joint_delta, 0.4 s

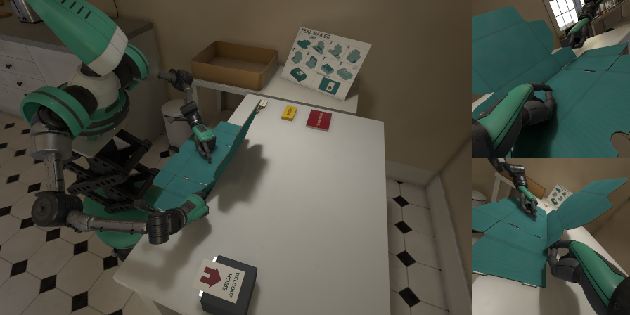R joints 59 51 -26 76 108 -82 -62, 591 -277 762, -1 33 -94, 34 89 30, 0, tips 33 78 94, 29 108 122, 5 41 64, -9 38 58, -22 38 55. L joints 58 49 -60 125 32 -44 44, 515 6 736, 17 -36 -92, -79 51 -35, 0, tips 33 -78 94, 29 -109 122, 5 -40 64, -10 -38 59, -22 -37 54. Torso joints 103. Base. Camera 845 -712 1476, -18 70 -69, 97 26 1

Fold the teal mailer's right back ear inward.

R340641558780456712697500t500500500i501502499m500500500r500500500l500500500 L508493489487515481490500t500500500i497517504m500500501r500501500l500501500 B500500500
